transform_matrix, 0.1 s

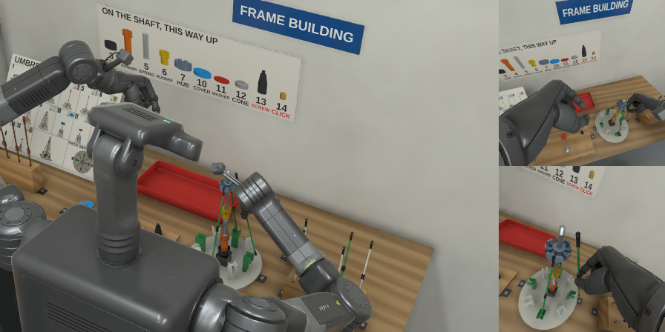R 547 22 207, 8 31 -95, 99 -10 6, 0, tips 15 39 124, 16 55 126, 7 45 64, -10 42 57, -22 41 52. L 489 252 440, 4 -50 -86, -100 -8 0, 5, tips 15 -32 124, 16 -61 126, 6 -43 74, -10 -40 66, -21 -39 59. Base. Camera -572 -457 1247, 74 32 -59, 44 -90 6
right matrix: 0.078 0.994 0.083 0.547 0.946 -0.100 0.307 0.022 0.314 0.055 -0.948 0.207; gripper: 0.000; thumb: 0.015 0.039 0.124; index: 0.016 0.055 0.126; middle: 0.007 0.045 0.064; ring: -0.010 0.042 0.057; little: -0.022 0.041 0.052
left matrix: 0.068 -0.997 0.041 0.489 -0.861 -0.080 -0.502 0.252 0.504 -0.001 -0.864 0.440; gripper: 0.005; thumb: 0.015 -0.032 0.124; index: 0.016 -0.061 0.126; middle: 0.006 -0.043 0.074; ring: -0.010 -0.040 0.066; little: -0.021 -0.039 0.059
base: 0.000 0.000 0.000

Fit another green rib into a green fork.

right matrix: 0.067 0.995 0.073 0.547 0.945 -0.087 0.314 0.024 0.319 0.048 -0.947 0.206; thumb: 0.017 0.048 0.121; index: 0.017 0.046 0.123; little: -0.021 0.040 0.052
left matrix: 0.068 -0.997 0.041 0.489 -0.861 -0.080 -0.502 0.251 0.504 -0.001 -0.864 0.440; index: 0.016 -0.062 0.126; little: -0.021 -0.040 0.059
